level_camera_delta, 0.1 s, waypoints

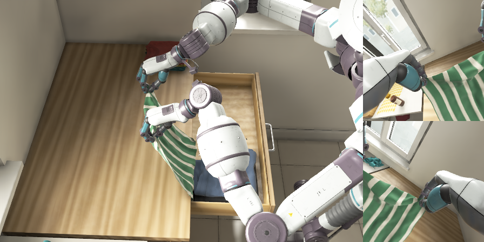R -111 1159 1227, -25 97 0, -97 -25 -7, 0, tips 24 52 151, 32 70 155, 6 65 152. L -84 1162 994, -25 97 0, 96 24 16, 0, tips 22 -53 151, 28 -71 154, 6 -65 152. Base. Camera 1618, 1 74 67, 100 -1 0

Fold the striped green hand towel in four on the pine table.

R487460505499502504500t502526488i498480492m500495497 L481460504500504504500t503474488i500520492m500505498 B500500500
